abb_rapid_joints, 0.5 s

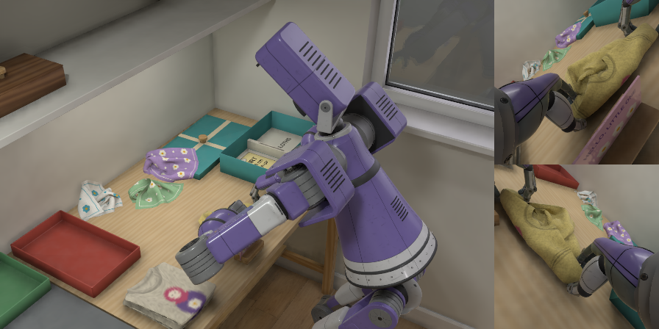R joints 69 62 -86 135 11 -62 68, 366 -137 16, 2 0 -100, 94 34 2, 36, tips 15 22 124, 21 72 125, 4 72 125, -12 73 121. L joints 77 58 -94 134 12 -63 71, 373 114 18, 2 0 -100, -93 38 -2, 36, tips 15 -21 125, 21 -72 126, 4 -72 126, -13 -73 121. Torso joints 424. Base. Camera -459 1295 1281, 44 -70 -55, -85 -53 0
T_ROB_R: MoveAbsJ [68.6,62.0,-85.5,135.1,11.4,-61.6,68.4], vmax, fine, tool0;
T_ROB_R: g_MoveTo 35.7;
T_ROB_R: Set_thumb [14.8,21.6,124.3];
T_ROB_R: Set_index [20.8,72.3,125.2];
T_ROB_R: Set_middle [4.2,72.3,125.2];
T_ROB_R: Set_ring [-12.5,72.9,121.3];
T_ROB_L: MoveAbsJ [77.5,57.6,-94.1,133.8,11.8,-62.7,71.3], vmax, fine, tool0;
T_ROB_L: g_MoveTo 36.0;
T_ROB_L: Set_thumb [15.0,-21.1,124.6];
T_ROB_L: Set_index [21.2,-71.9,125.8];
T_ROB_L: Set_middle [3.7,-72.2,125.6];
T_ROB_L: Set_ring [-12.6,-72.8,121.2];
Set_torso [424.1];
Set_base [0.0,0.0,0.0];

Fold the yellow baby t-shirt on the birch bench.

T_ROB_R: MoveAbsJ [68.6,62.0,-85.5,135.1,11.4,-61.6,68.3], vmax, fine, tool0;
T_ROB_R: g_MoveTo 19.4;
T_ROB_R: Set_thumb [14.9,30.0,124.3];
T_ROB_R: Set_index [20.7,64.5,125.2];
T_ROB_R: Set_middle [4.2,62.5,125.3];
T_ROB_R: Set_ring [-12.5,65.1,121.3];
T_ROB_L: MoveAbsJ [77.4,57.5,-94.2,133.7,11.9,-62.7,71.2], vmax, fine, tool0;
T_ROB_L: g_MoveTo 14.8;
T_ROB_L: Set_thumb [15.2,-31.4,124.6];
T_ROB_L: Set_index [21.1,-59.7,126.0];
T_ROB_L: Set_middle [3.7,-60.6,125.6];
T_ROB_L: Set_ring [-12.6,-65.0,121.2];
Set_base [0.1,-0.1,0.0];
